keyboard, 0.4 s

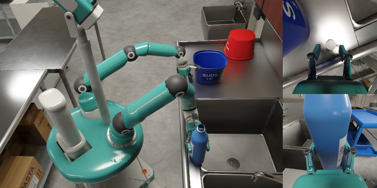R 174 922 596, 4 13 -99, -100 0 -4, 68. L 210 988 1121, 26 95 -16, -53 0 -85, 56. Camera 1902, -7 68 73, 100 10 0

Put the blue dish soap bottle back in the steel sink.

R> x9 L> a15 r59 w9
